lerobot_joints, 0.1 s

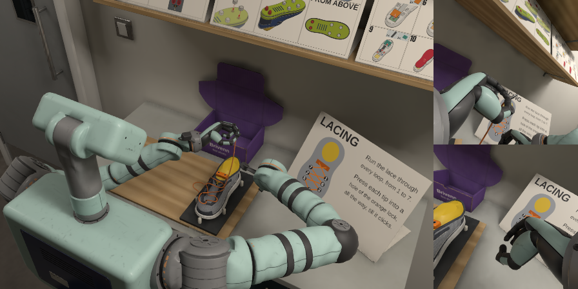R joints 64 57 -71 103 61 -65 111, 538 -156 152, 5 34 -94, 97 -23 -3, 3, tips 14 28 91, 15 51 92, 6 36 63. L joints 38 18 -33 105 27 -33 103, 519 -66 329, 17 -98 -11, -97 -14 -21, 0, tips 14 -32 91, 16 -44 92, 5 -37 53. Torso joints 358. Base. Camera -366 -492 1150, 66 37 -65, 49 -87 0
{"right_j1.pos": 63.8, "right_j2.pos": 56.9, "right_j3.pos": -71.5, "right_j4.pos": 103.4, "right_j5.pos": 61.4, "right_j6.pos": -65.3, "right_j7.pos": 110.9, "right_grip.pos": 4, "right_thumb_x.pos": 14.2, "right_thumb_y.pos": 28.3, "right_thumb_z.pos": 90.6, "right_index_x.pos": 14.9, "right_index_y.pos": 51.3, "right_index_z.pos": 91.6, "right_middle_x.pos": 5.6, "right_middle_y.pos": 36.5, "right_middle_z.pos": 62.6, "left_j1.pos": 37.6, "left_j2.pos": 18.3, "left_j3.pos": -32.9, "left_j4.pos": 104.7, "left_j5.pos": 27.3, "left_j6.pos": -33.0, "left_j7.pos": 103.4, "left_grip.pos": 0, "left_thumb_x.pos": 14.5, "left_thumb_y.pos": -32.2, "left_thumb_z.pos": 90.7, "left_index_x.pos": 15.7, "left_index_y.pos": -44.0, "left_index_z.pos": 92.3, "left_middle_x.pos": 5.1, "left_middle_y.pos": -37.0, "left_middle_z.pos": 53.0, "t1.pos": 357.5, "forward.pos": 0.0, "left.pos": 0.0, "turn_left.pos": 0.0}

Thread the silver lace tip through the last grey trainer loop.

{"right_j1.pos": 63.8, "right_j2.pos": 56.9, "right_j3.pos": -71.5, "right_j4.pos": 103.4, "right_j5.pos": 61.4, "right_j6.pos": -65.3, "right_j7.pos": 111.0, "right_grip.pos": 4, "right_thumb_x.pos": 14.1, "right_thumb_y.pos": 28.4, "right_thumb_z.pos": 90.6, "right_index_x.pos": 14.7, "right_index_y.pos": 51.2, "right_index_z.pos": 91.4, "right_middle_x.pos": 5.5, "right_middle_y.pos": 36.5, "right_middle_z.pos": 62.8, "left_j1.pos": 37.4, "left_j2.pos": 23.4, "left_j3.pos": -32.3, "left_j4.pos": 108.0, "left_j5.pos": 30.8, "left_j6.pos": -36.4, "left_j7.pos": 103.7, "left_grip.pos": 0, "left_thumb_x.pos": 16.6, "left_thumb_y.pos": -44.1, "left_thumb_z.pos": 83.6, "left_index_x.pos": 17.6, "left_index_y.pos": -32.4, "left_index_z.pos": 84.2, "left_middle_x.pos": 5.0, "left_middle_y.pos": -37.1, "left_middle_z.pos": 53.0, "t1.pos": 357.5, "forward.pos": 0.0, "left.pos": -0.1, "turn_left.pos": 0.0}
